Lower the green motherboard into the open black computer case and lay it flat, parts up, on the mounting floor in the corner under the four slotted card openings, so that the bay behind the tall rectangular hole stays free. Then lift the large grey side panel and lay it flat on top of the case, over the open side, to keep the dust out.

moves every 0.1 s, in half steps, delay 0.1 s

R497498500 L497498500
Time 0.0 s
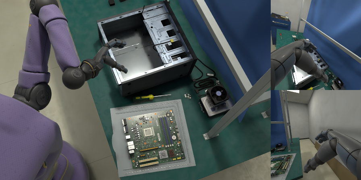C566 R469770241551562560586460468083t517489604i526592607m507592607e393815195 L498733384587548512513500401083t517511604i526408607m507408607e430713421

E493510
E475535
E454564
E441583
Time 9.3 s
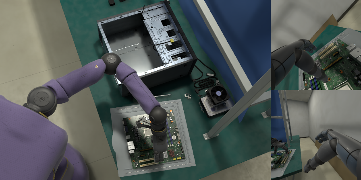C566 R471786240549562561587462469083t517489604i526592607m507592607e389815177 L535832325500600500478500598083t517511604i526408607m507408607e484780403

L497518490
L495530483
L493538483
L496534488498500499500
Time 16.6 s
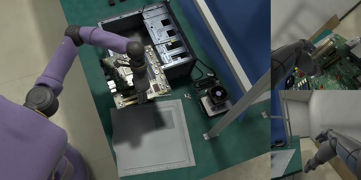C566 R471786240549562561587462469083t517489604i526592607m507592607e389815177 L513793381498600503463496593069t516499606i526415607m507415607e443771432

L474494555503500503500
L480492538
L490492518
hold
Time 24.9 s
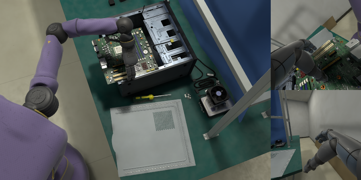C566 R471786240549562561587462469083t517489604i526592607m507592607e389815177 L503805410498600498465501594083t516511604i526408607m507408607e427774434

L498512499
L498508499
hold
hold
Lt501499501
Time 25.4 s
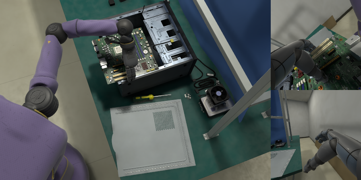C566 R471786240549562561587462469083t517489604i526592607m507592607e389815177 L503806410499600498465501594083t516512604i526408607m507408607e427774434

L498500499t500488502i500505500m500505500
L498496499t500489502
L497494501t500493502i500505500m500505500
L498496499500500500500t500495501i500505500m500505500
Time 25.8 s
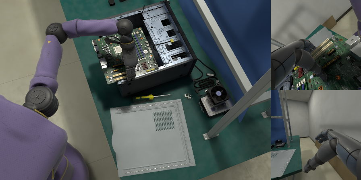C566 R471786240549562561587462469083t517489604i526592607m507592607e389815177 L503805410498600498465501594078t516506605i526413607m507413607e427774434

Li500501500m500501500
Li500499500m500499500
Lt501495500i500499500m500499500
Lt501493500
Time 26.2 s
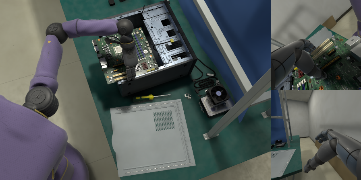C566 R471786240549562561587462469083t517489604i526592607m507592607e389815177 L503805410498600499465501594077t516505605i526413606m507413606e427774434

Lt501492501
Lt500493500
Lt500493500
Lt500495500
Lt501486501i500511501m500507501
Lt501472498i500522500m500513501
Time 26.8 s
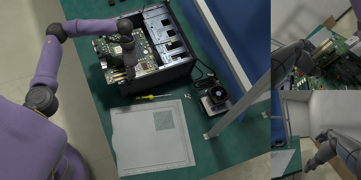C566 R471786240549562561587462469083t517489604i526592607m507592607e389815177 L503805410498600499465500594072t517499605i526412606m507412606e427774434

Lt503458493i500531498m500518501
hold
Lt503457492i500531497m500517500
L496498501
L496492501
L497482503499500502500
L496472511499500504500
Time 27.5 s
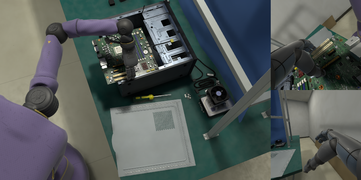C566 R471786240549562561587462469083t517489604i526592607m507592607e389815177 L503805410498600499465500594069t516498606i526414607m507414607e427774434

L495466521499500508500
L490460533502498513500
L492464535505498517500
L492474529504500514500
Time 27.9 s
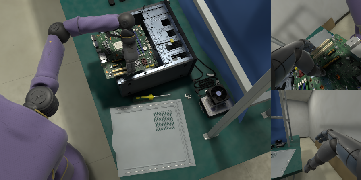C566 R471786240549562561587462469083t517489604i526592607m507592607e389815177 L502799416490600497464499593069t516498606i526414607m507414607e431772434

L493482519503500510500
hold
hold
L499492497506500502500
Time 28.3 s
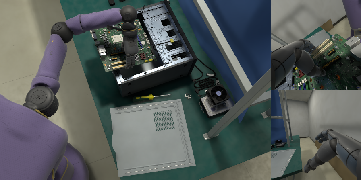C566 R471786240549562561587462469083t517489604i526592607m507592607e389815176 L501797419485599498465497593069t516498606i526414607m507414607e433772434

hold
hold
hold
hold
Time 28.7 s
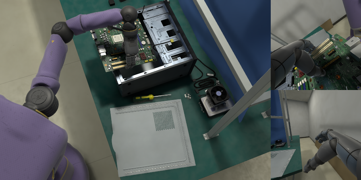C566 R471786240549562561587462469083t517489604i526592607m507592607e389815176 L501796419484599499465496593069t516498606i526414607m507414607e433771434

hold
L496494501
hold
hold
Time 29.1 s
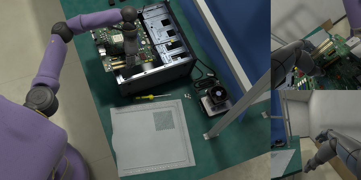C566 R471786240549562561587462469083t517489604i526592607m507592607e389815176 L501797420484599499465496593069t516498606i526414607m507414607e433772434

hold
L500500500502502507500
L502508501499504515500
L504518501495504521500
